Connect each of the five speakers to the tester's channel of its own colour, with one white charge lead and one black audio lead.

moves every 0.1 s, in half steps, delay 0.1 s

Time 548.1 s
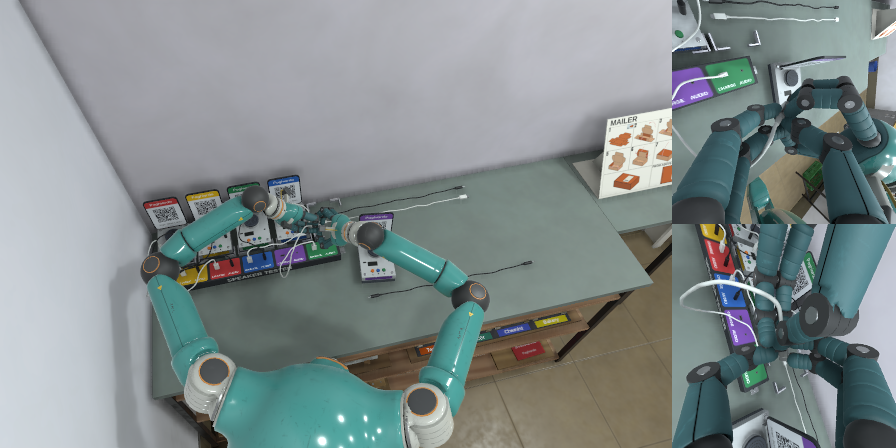C553 R484784462436554555510436576008t500486629i512511631m488510630e583767391 L481781457561577518579439490000t500504644i512490646m488500643e387755403

Lt500474482i500526487m500514491
Rt500502499i500499499m500499499
Rt500501500i500499500m500499500
Rt500499500i500502500m500502500
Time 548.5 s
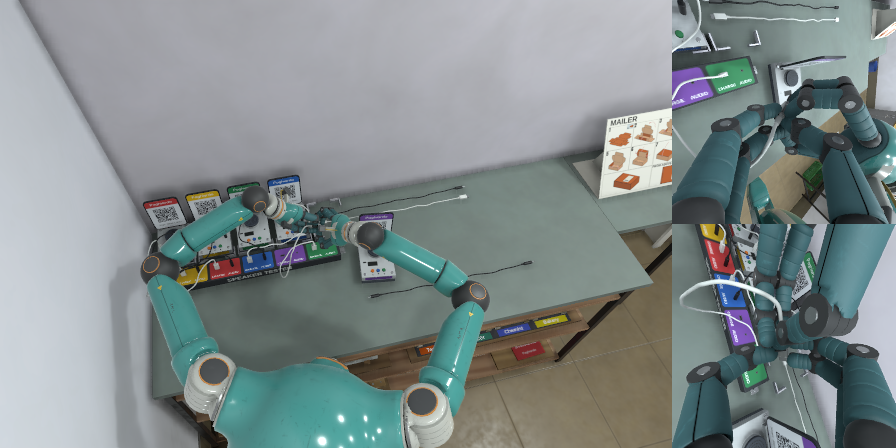C553 R484784462436554555510436576008t500485629i512511631m488510631e583767391 L481781457561577518579439490000t500504644i512490647m488501643e387755403

Rt500497500i500503500m500503500
Rt500495500i500504500m500505500
Rt500492501i500508500m500509500 Lt500478486i500522489m500511494
Rt500493500i500508500 Lt500484491i500518493m500506497
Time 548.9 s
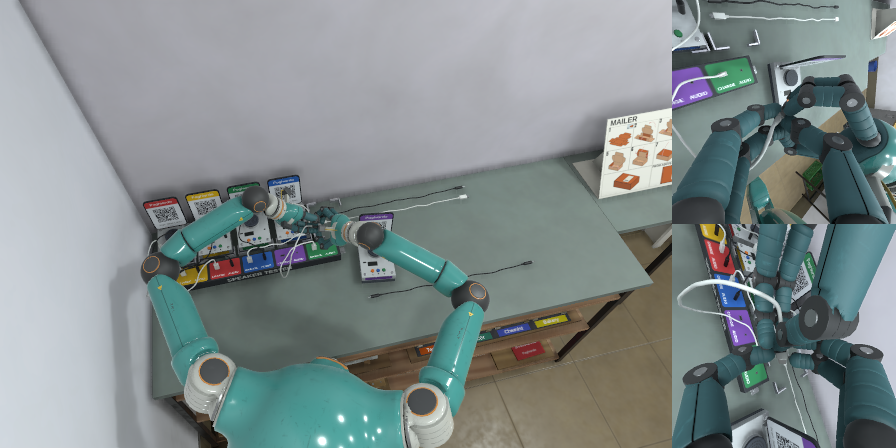C553 R484784462436554555510436576015t500482629i512514631m488514631e583767391 L481781457561577518579439490000t500504644i512490647m488501643e387755404

Rt500497500i500506500 Lt500489495i500513495m500502499
hold
Rt500501500
hold
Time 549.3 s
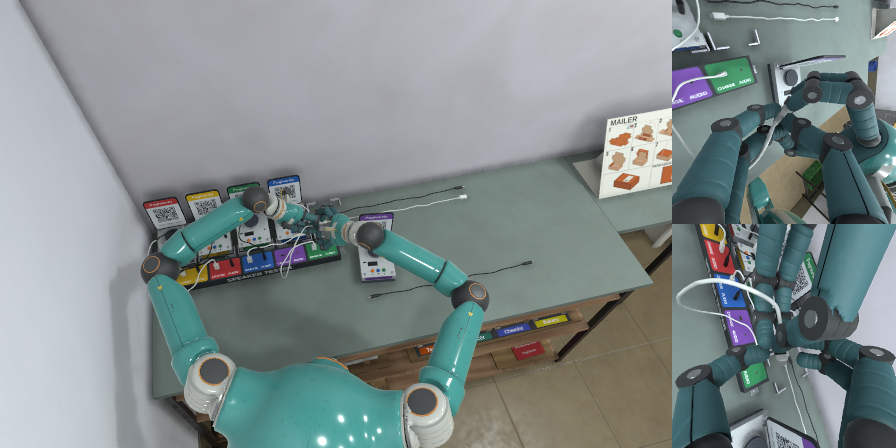C553 R484784462436554555510436576026t500477629i512521631m488520631e583767391 L481781457561577518579439490000t500505645i512489647m488499644e387755404

hold
Rt500501500
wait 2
R511502500 L489478504
R522506501 L476458511501500504500
R530508500 L456466520505504513500
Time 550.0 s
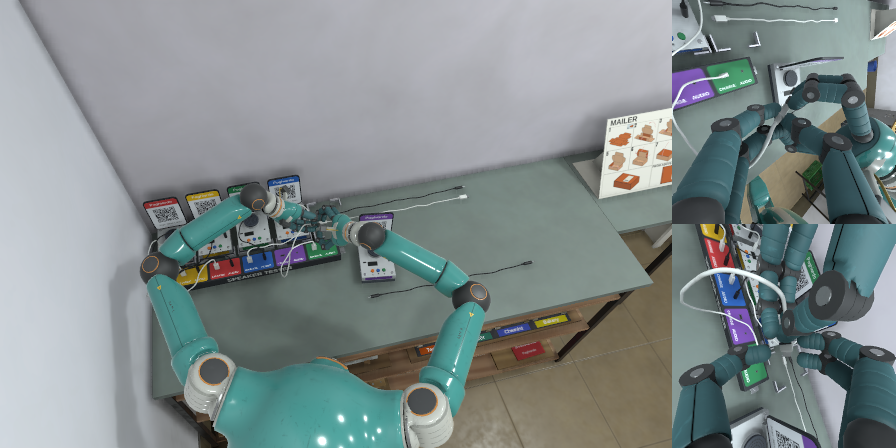C553 R485784462436554555510436576025t500479629i512521631m488520631e584768391 L479778458561577518579440490000t500505645i512489647m488499644e387754403

R535512496i500499500 L440490528508510523500
R536510494 L432510531510514528500t500486493i500515494m500505498
R537506491 L432524531510516533500t500487493
R537506485 L434530530508516533500t500488494m500504498
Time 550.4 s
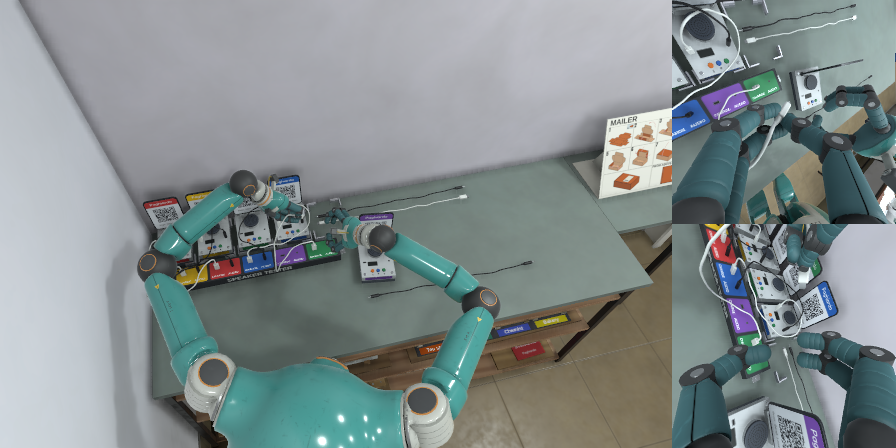C553 R494786461436554555510436576025t500479629i512521631m488520631e591769386 L464778465546587519588458478000t500505645i512489647m488498644e387750403

R533504480 L438534529507516531500
R530504477e532492478 L438538529507516531500
R529502475 L440540528505516532500
R528500471 L442542527503516533500
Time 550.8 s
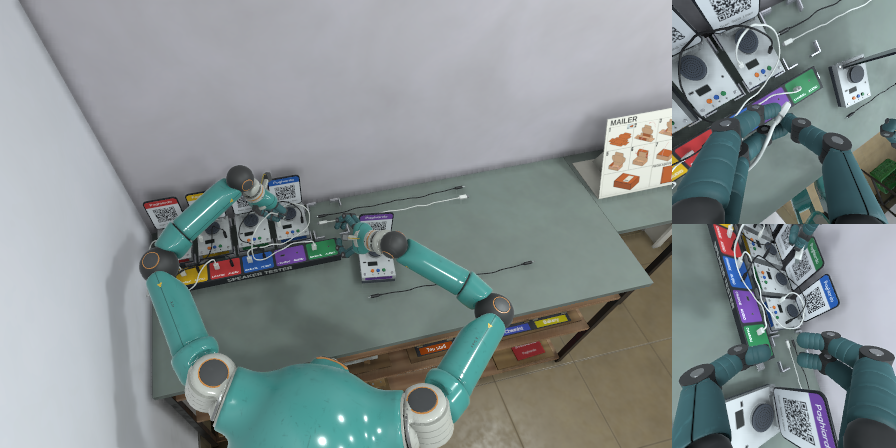C553 R500787456436554555511436576025t500479629i512520631m488520631e596768382 L451785470529594519592478467000t500505645i512489647m488498644e388750404

R525496468 L442542527503516531500
R522496467 L441544525503516531500
R518496466 L443548525501518532500
R515496465 L446548526499518532500
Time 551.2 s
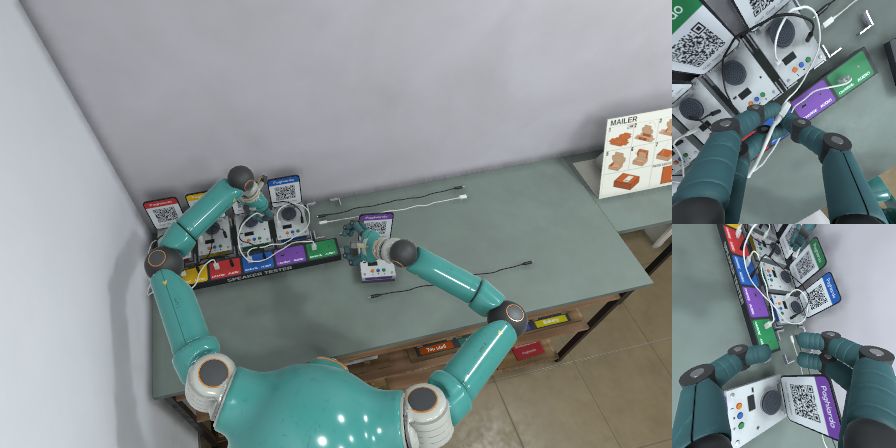C553 R505787449436554555511435576025t500479629i512520631m488520631e603767377 L438795476509598518589500455000t500505645i512489647m488498644e391751405

R515496465 L446548526498518530500
R515494465 L447550525498518530500
R513492464 L449554524496516531500
R510492462 L451556524496516531500
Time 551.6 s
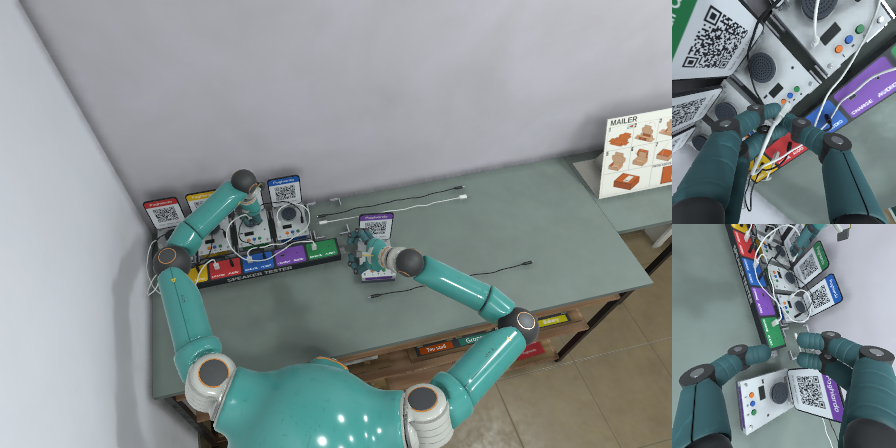C553 R508785441436554555510435576025t500479629i512520631m488520631e608766372 L425806482488598516580519443000t500505645i512489647m488498644e394753407

R508494463 L454556521496516529500
R506494470 L466550517496512518500
R503494480 L476542511
R502498489 L487526505499500503500
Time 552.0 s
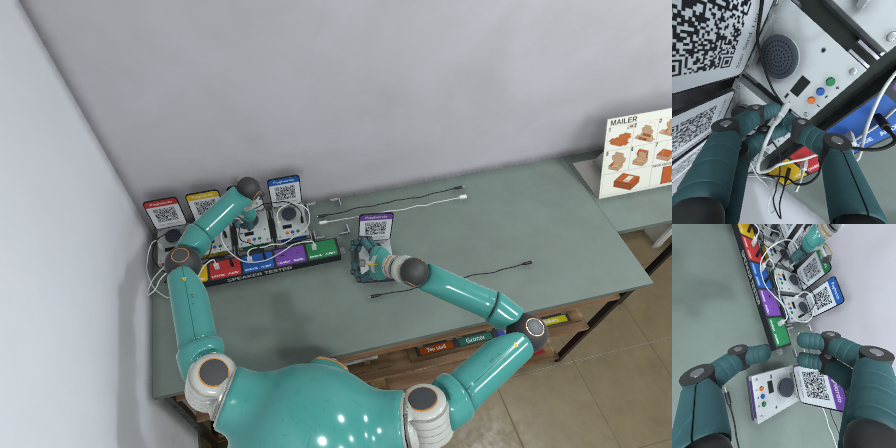C553 R510784434436554555510435576025t500479629i512520631m488520631e612764367 L416818486473595515569530434000t500505645i512489647m488498644e400758410

L496508501501500502500
hold
hold
L513496502494496508500
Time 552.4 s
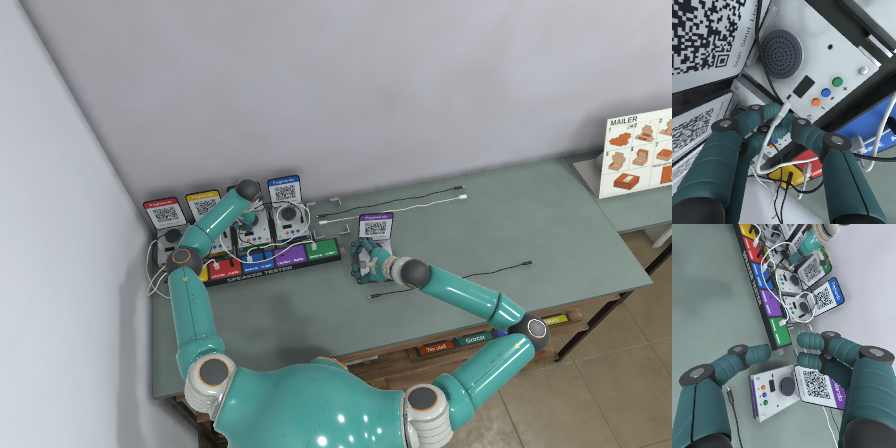C553 R510784433436554555510436576025t500479629i512520631m488520631e613764366 L415820486472595515569530434000t500505645i512489647m488498644e400760410

L523492505490492514500
L524504502491494512500t500486492m500506497
L515522499t500488494m500505498
L504530499
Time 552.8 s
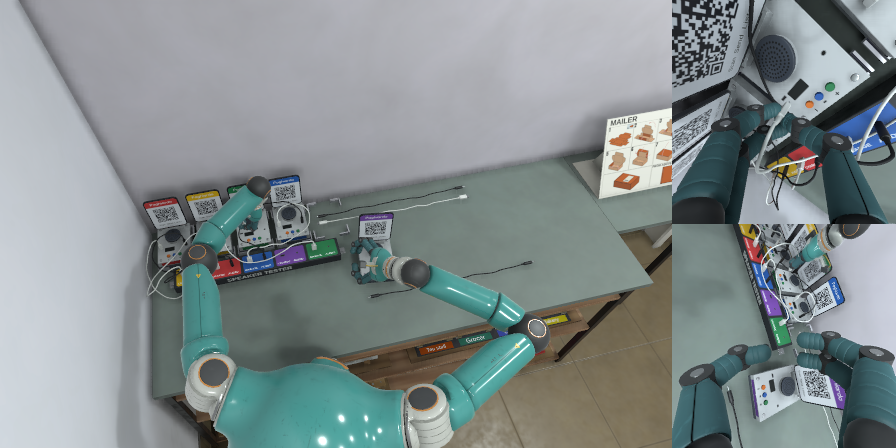C553 R511784433436554555510436576025t500479629i512520631m488520631e613764366 L419820486465593509569532435000t500505644i512489647m488499644e409760413

L500530500
L496522501
L492512501
L482504504
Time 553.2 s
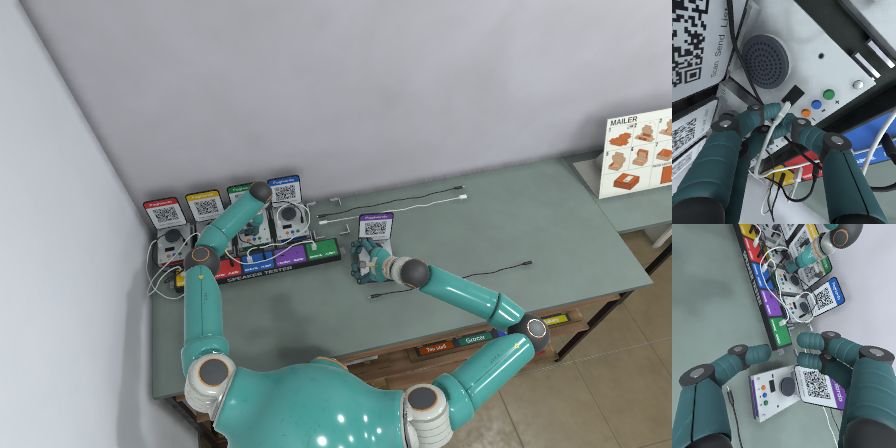C553 R510784433436554554510436576025t500479629i512520631m488520631e613764366 L419826487465593509569532435000t500505645i512489647m488499644e410763413

L476502504
L476500504
L478500504
L486498503
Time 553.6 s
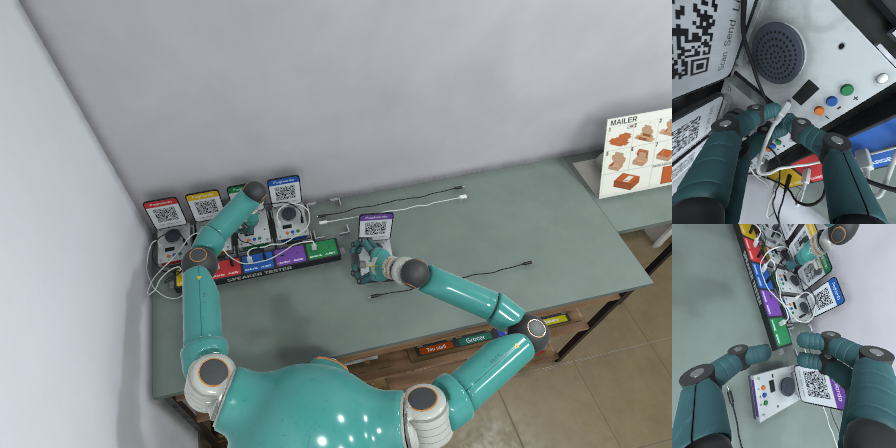C553 R510784433436554555510436576025t500479629i512520631m488520631e613764366 L414826487465593509569532435000t500505645i512489647m488499644e408763413

hold
L506496500
L512496498
L510498499
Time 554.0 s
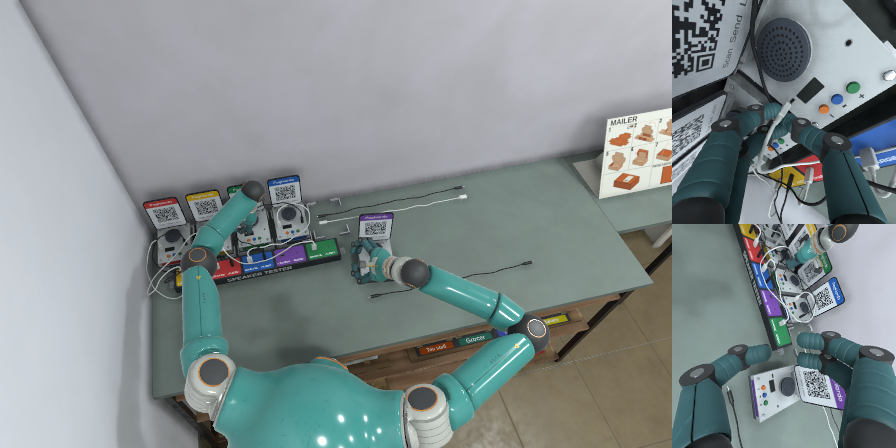C553 R510784433436554555510436576025t500479629i512520631m488520631e613764366 L414826488465593509569532435000t500505645i512489647m488499644e408763413

L504500499
hold
hold
L496506499
L493510498
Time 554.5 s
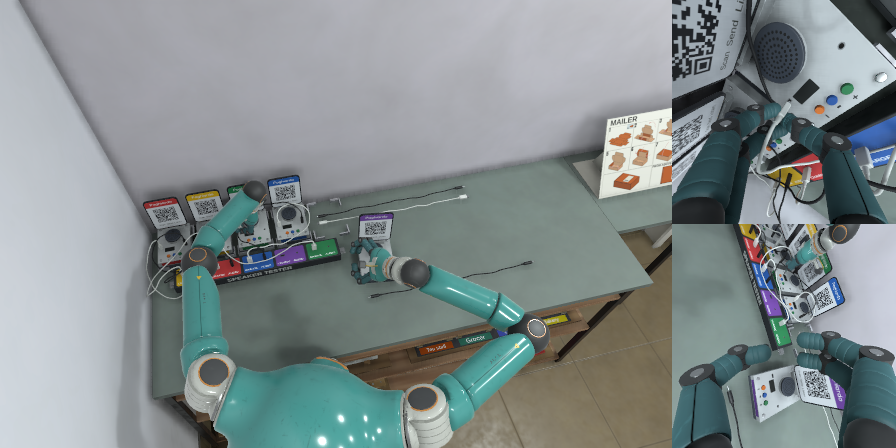C553 R510784433436554555510436576025t500479629i512520631m488520631e613764366 L414826487465593509569532435000t500505645i512489647m488499644e408763413

L495510498500502500500
L497508499
L498510501
L500514500t500485491i500517493m500507496
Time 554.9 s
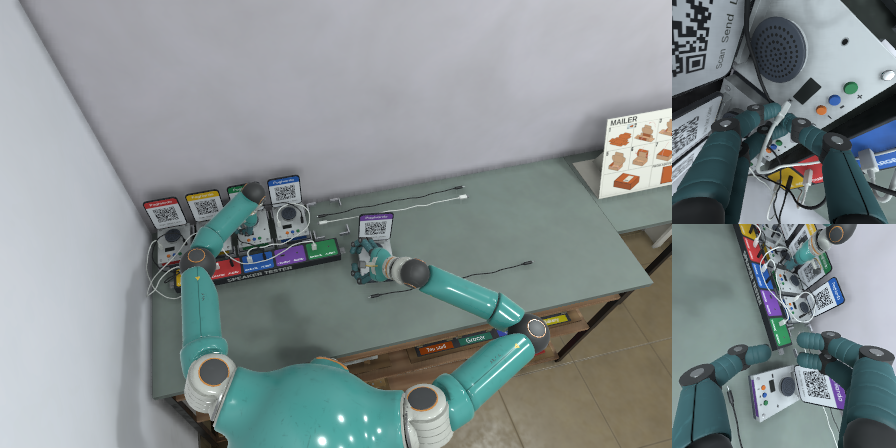C553 R510784433436554555510436576025t500479629i512520631m488520631e613764366 L414827487465593509569532435000t500505645i512489647m488499644e407764413

L500514500500500500500t500482490i500519492m500509495
R499500503 Lt500480488i500522490m500511494
Lt500478486i500524489m500513493
Lt500476484i500526487m500515491
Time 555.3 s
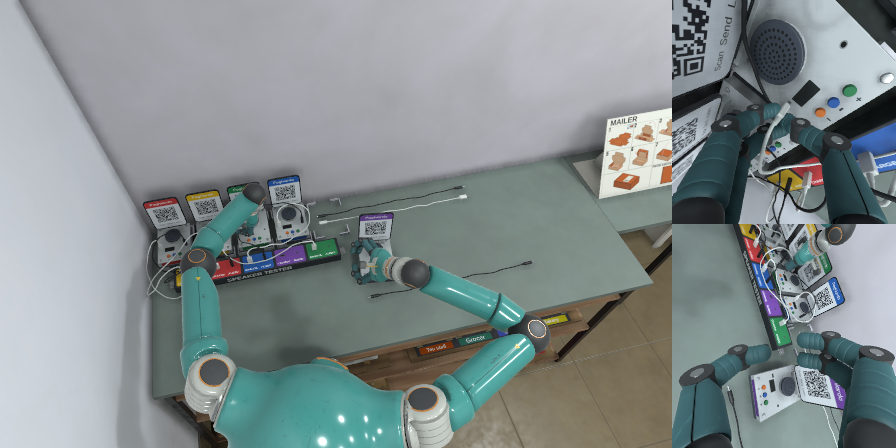C553 R510784433436554555510436576025t500479629i512520631m488520631e612764366 L414828487465593510569533435000t500503644i512489647m488499644e407764413

Lt500475483i500527486m500516491
L495514498
L497518497
L497520497
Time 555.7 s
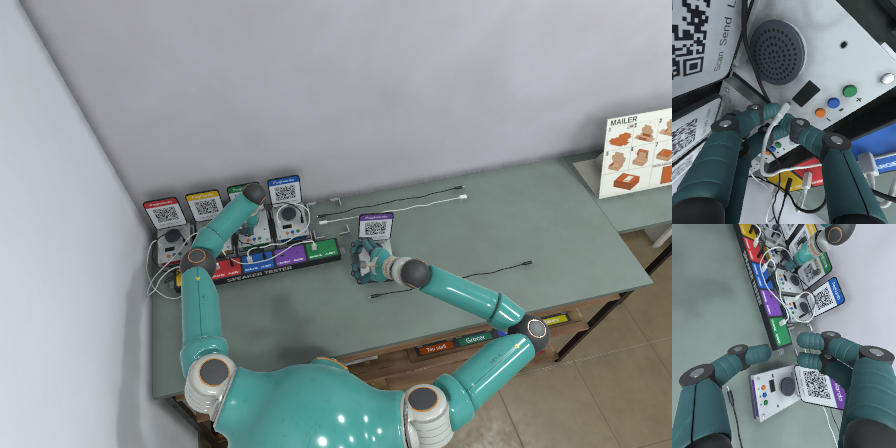C553 R510784433436554555510436576025t500479629i512520631m488520631e612764366 L414828487465593510569533435000t500503643i512489647m488501643e407764413

L497520497
L497520497
hold
hold
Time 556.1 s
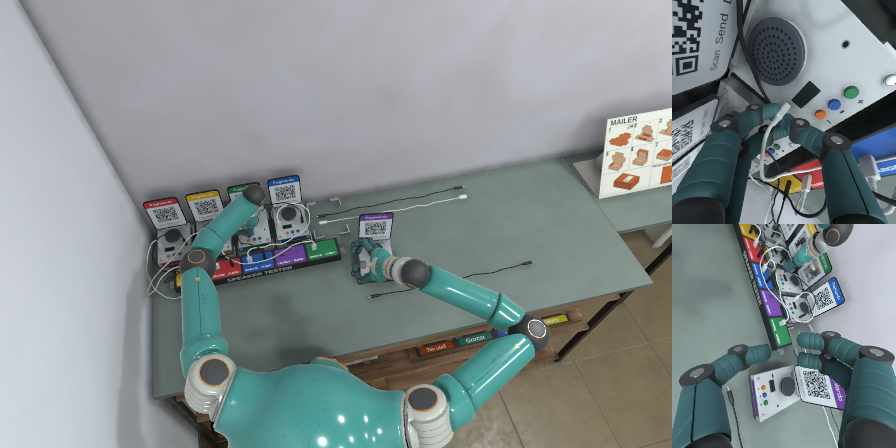C553 R510784433436554555510436576025t500479629i512520631m488520631e612764366 L414829487465593511569533435000t500502643i512488647m488501643e407765413

hold
hold
hold
hold
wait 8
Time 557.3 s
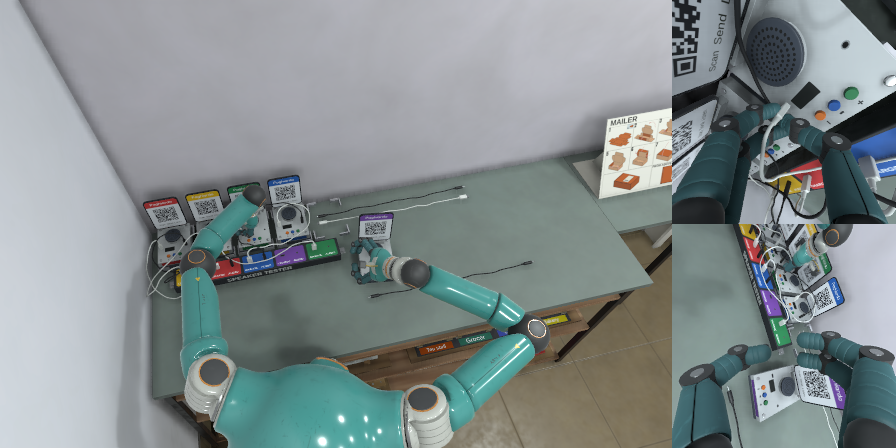C553 R510784433436554555510436576025t500479629i512520631m488520631e612764366 L414829487465593510569533435000t500502643i512488647m488501643e407765413

hold
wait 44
L497508499
L497504499
L500498500
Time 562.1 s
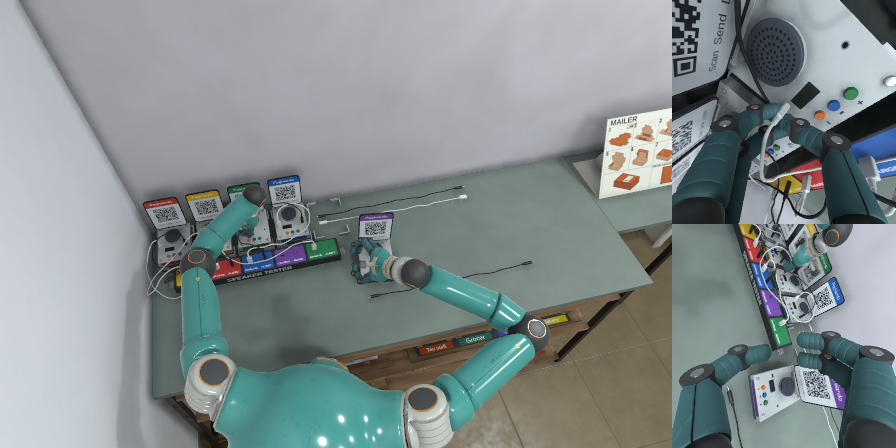C553 R510784433436554555510436576025t500479629i512520631m488520631e612764366 L414829487465593510569533435000t500502643i512488647m488501643e407765413

L500494500
Lt500477486i500526488m500512493
Lt500481489i500522490m500509495
Lt500479487i500524489m500511494
